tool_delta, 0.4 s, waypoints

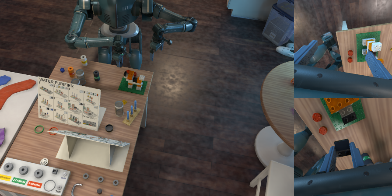R -136 1396 1298, 0 100 0, -42 0 -91, 31. L 114 1325 1335, 0 100 0, -55 0 -83, 110. Base. Camera 1567, 3 81 59, 100 -4 0

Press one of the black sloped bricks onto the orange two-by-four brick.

R542524471500500580470 L500500500 B500500500
